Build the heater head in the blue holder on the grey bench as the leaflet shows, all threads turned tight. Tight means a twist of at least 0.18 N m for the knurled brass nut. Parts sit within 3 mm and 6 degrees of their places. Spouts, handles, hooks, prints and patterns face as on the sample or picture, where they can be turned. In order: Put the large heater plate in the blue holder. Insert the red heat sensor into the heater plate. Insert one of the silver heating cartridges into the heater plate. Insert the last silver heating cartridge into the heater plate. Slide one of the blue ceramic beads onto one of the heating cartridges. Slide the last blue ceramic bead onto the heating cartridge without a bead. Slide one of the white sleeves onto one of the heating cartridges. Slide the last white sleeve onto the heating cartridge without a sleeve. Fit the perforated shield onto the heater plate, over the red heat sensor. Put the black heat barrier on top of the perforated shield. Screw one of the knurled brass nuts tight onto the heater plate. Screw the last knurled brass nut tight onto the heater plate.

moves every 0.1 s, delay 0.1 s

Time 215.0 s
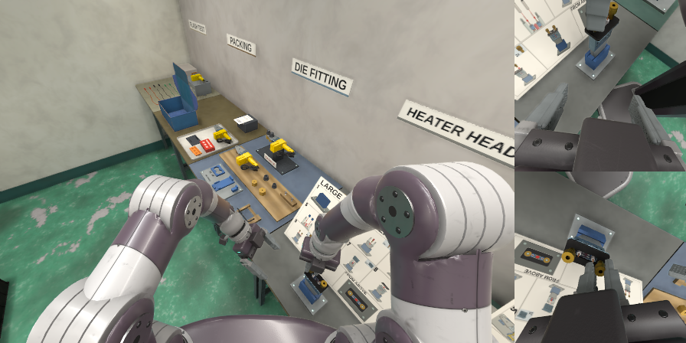C543 R540665315498600501416497554016e544545283 L510668323563572470456500410094e464570303

R500499499499554501500
R500499499499554500500
R499499499498554500500
R499499499498554501500
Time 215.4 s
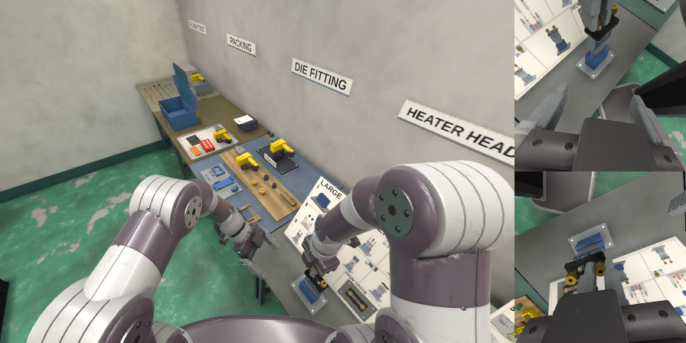C543 R540665315498600502483498599016e544545283 L510668323563572470456500410094e464570303

R500499499499554501500
R500499499499554501500
R500499499499554501500
R499499499499555501500
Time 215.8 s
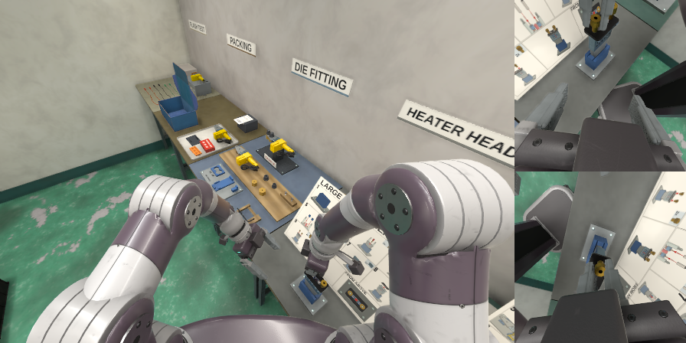C543 R540665315498600502562500578016e544545283 L510668323563572470456500410094e464570303

R499499499499554501500
R499499499499554501500
R499499499499554502500
R499499498499554502500
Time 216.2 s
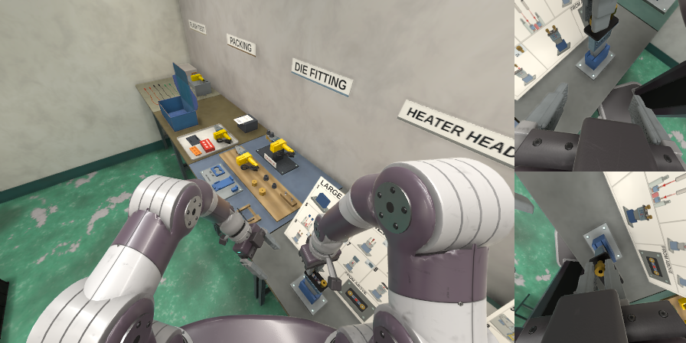C543 R540665315498600502600502507016e544545284 L510668323563572470456500410094e464570303

R499499499499554501500
R499499499499555501500
R499499499499554502500
R499499499499553502500
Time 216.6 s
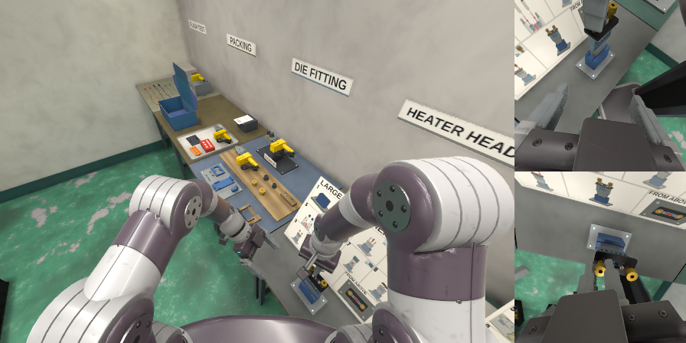C543 R540665315498600501572502431016e544545284 L510668323563572470456500410094e464570303

R500499499499555501500
R499500499499554501500
R499500499499554501500
R500499499499554501500
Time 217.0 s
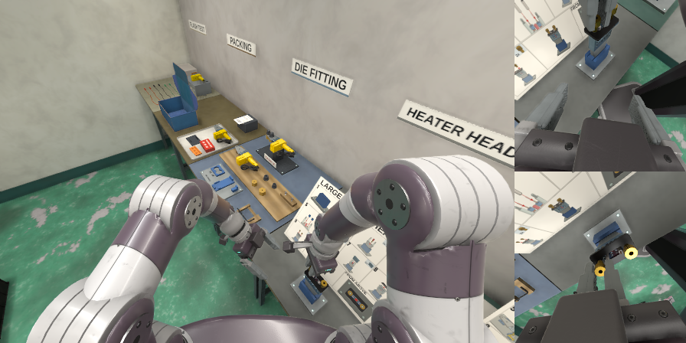C543 R540665315498600501497501400016e544545284 L510668323563572470456500410094e464570303

R500499499499555501500
R499500499499555501500
R499500499499554501500e499498504
R499499498499553501500
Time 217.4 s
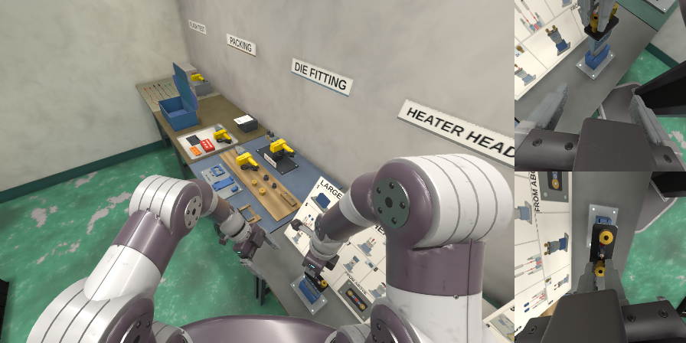C543 R540665315498600501423499436016e544545285 L510669323563572470456500410094e464570303

R499500499499549501510
R499500499499531501500
R500499499
R500499499500502500500
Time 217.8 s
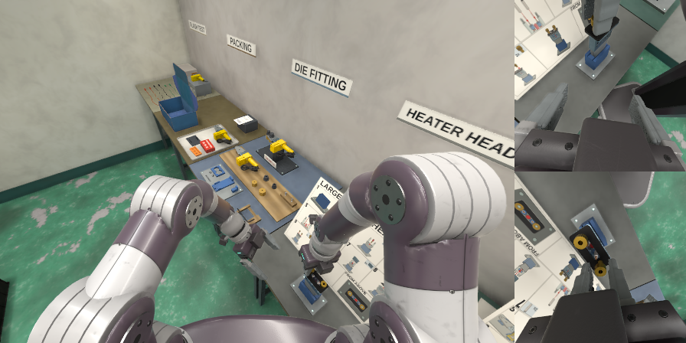C543 R540666315497600501402498478026e544545286 L510669323563572470456500410094e464570303

R500499499500496500500
R500499499501476499500
R500499499501456499500
R499499499501447499500
